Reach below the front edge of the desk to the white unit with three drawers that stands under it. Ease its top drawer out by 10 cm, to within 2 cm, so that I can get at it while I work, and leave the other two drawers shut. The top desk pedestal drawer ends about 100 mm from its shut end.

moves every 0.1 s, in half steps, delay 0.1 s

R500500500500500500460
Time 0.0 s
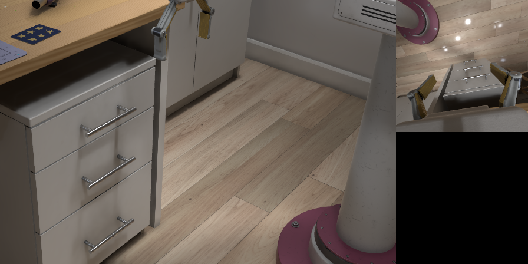C532 R502639556500600500442500419144

R497504499497504502460
R492514498494510506460
R484526496488518512500
R477538493485526518460
R471548492483534522460
R471554492484538524460
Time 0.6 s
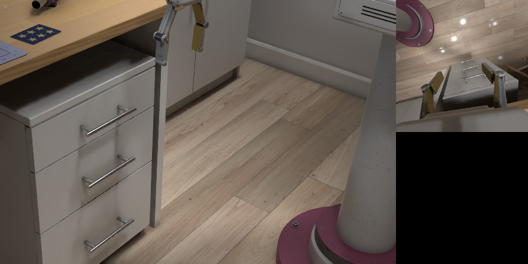C532 R499643555494600495434492425104

R470556493485542526460
R467556492486542527468
R468554494489544528500
R466554495491544527500
R469552495493546527500
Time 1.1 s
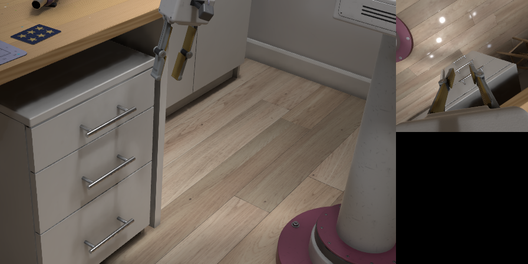C532 R493654554474596490419473447044

R469552495495546526500
R471550494498546527500
R470550497500546526500
R471548499501546528500
R473548502501546528500
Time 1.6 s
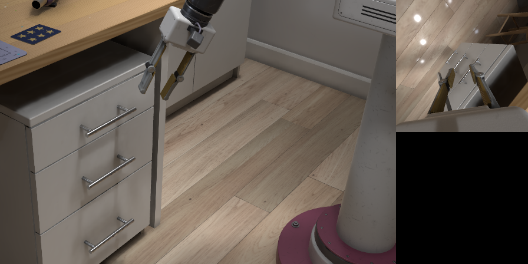C532 R487664553456590498413457475044

R475544501503544528500
R476544503503544528500
R478542502503544528500
R477542505503544528500
R477540505503544528500
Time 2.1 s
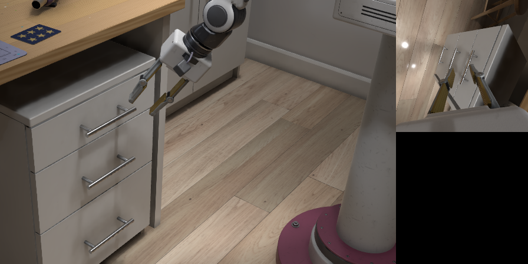C532 R482673553442580515419441500044

R478540506503544531500
R477540509503544531500
R477540512501544532500
R476538515500542531500
R475534517499538529500
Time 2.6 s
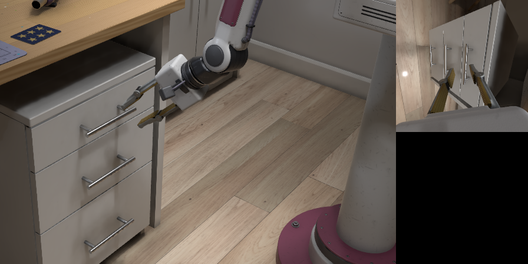C532 R477681555435567535435427521044

R478530518498532524500
R480524517498526520500
R484518512499518514500
hold
R497504502500504504500
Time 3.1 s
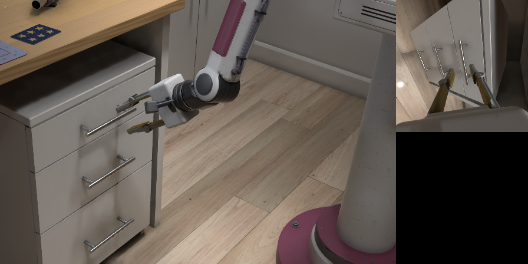C532 R473686558434558547452419533044

hold
hold
R498502504
R487510513
R474518523
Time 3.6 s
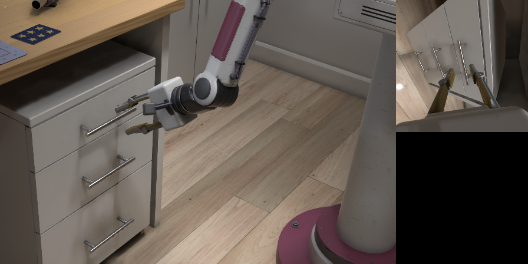C532 R473687559433557548453418533044

R459528532
R452532536
R454532535
R460528531
R473522521
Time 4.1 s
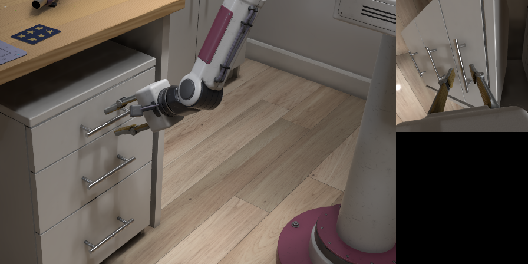C532 R465692565434557548453418533044

R481516514
hold
hold
hold
R500502500500500500460
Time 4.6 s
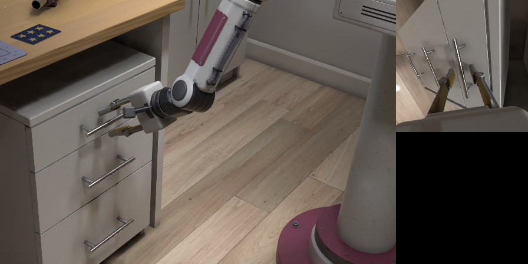C532 R462694567433557548453418533044

R500500500500500500460
R500500500500500500460
hold
hold
R500500500500500500474
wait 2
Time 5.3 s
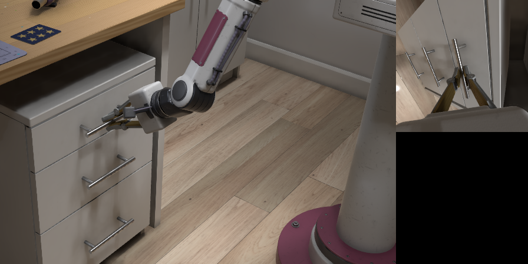C532 R462694567433557548453418533011

hold
R509500495
R517500490
R531500478
R546500467
R561500458
R568500454
R568500454
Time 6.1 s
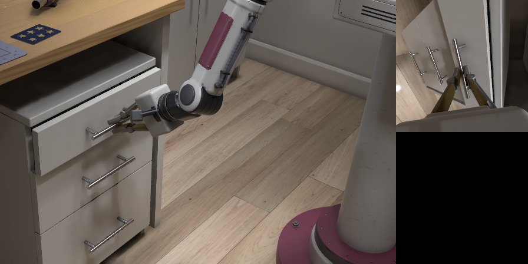C532 R469694562433557548454418533011

R566500455
R559500459
R552500466
R537500475
R526500484
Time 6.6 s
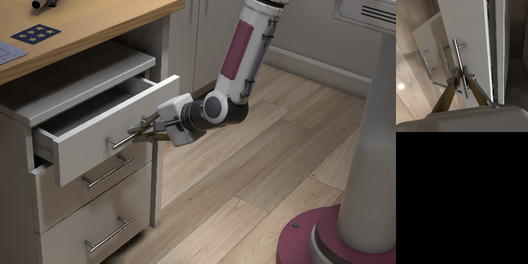C532 R480694554433557548454418533011

R515500491
hold
hold
hold
hold
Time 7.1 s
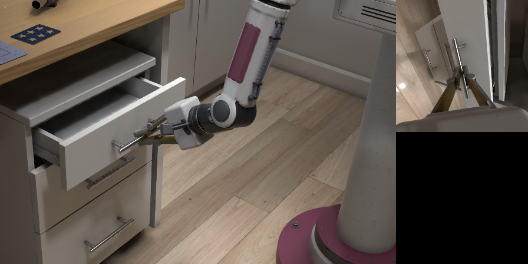C532 R483694552433557548454418533011

R503500501500500500533
hold
hold
hold
hold
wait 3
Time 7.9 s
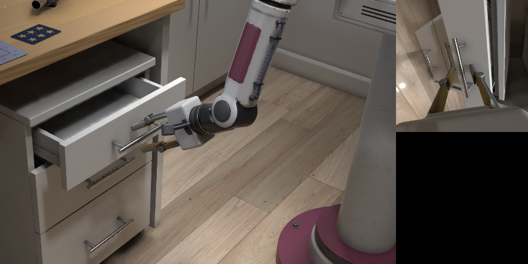C532 R483694552433557548454418533044

R506494494
R521482485
R541464471
R560448456
R569440451
R570440450
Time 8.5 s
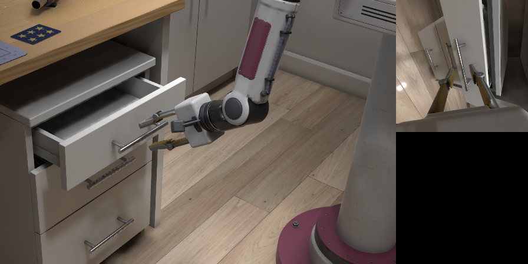C532 R491688547433557547454418533044

R559448459
R544462468
R528476481
R515488491
R507494496
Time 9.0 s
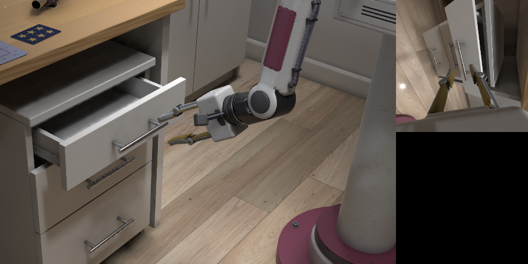C532 R499680541433557547454418533044

hold
hold
hold
hold
hold
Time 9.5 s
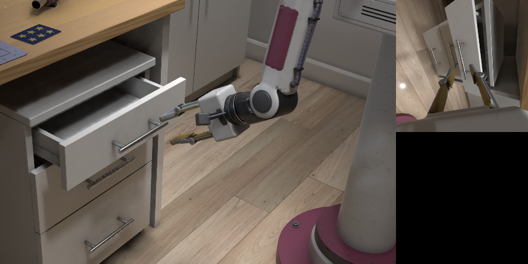C532 R499680540433557548454418533044

hold
hold
hold
hold
hold
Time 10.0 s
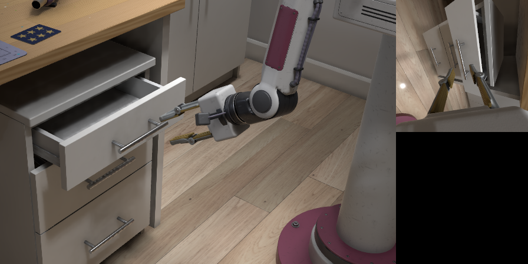C532 R499680540433557548454418533044

done
